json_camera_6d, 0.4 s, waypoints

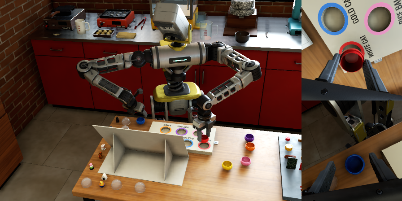R -64 74 1944, 32 44 84, 87 22 -45, 69. L 270 184 1721, 6 83 55, 81 -36 46, 48. Base. Camera 2034, -7 -83 -55
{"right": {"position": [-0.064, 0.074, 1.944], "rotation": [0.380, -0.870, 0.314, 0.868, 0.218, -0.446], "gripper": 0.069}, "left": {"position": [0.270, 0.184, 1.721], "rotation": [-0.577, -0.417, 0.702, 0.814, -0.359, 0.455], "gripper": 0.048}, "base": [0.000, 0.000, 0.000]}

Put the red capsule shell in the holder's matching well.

{"right": {"position": [-0.063, 0.085, 1.951], "rotation": [0.381, -0.869, 0.314, 0.868, 0.219, -0.446], "gripper": 0.069}, "left": {"position": [0.275, 0.210, 1.733], "rotation": [-0.577, -0.414, 0.704, 0.814, -0.366, 0.451], "gripper": 0.038}, "base": [0.000, 0.000, -0.001]}
